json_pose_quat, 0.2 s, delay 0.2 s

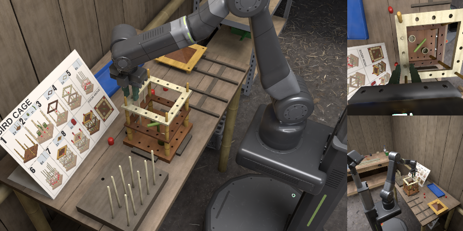R 536 190 179, -1 -2 -100, -100 0 1, 25. Base. Camera 10 929 1081, 30 -60 -75, -89 -45 0
{"arm": {"position": [0.536, 0.190, 0.179], "rotation": [0.010, 0.706, -0.708, 0.006], "gripper": 0.025}, "base": [0.000, 0.000, 0.000]}

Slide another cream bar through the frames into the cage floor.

{"arm": {"position": [0.523, 0.203, 0.222]}}
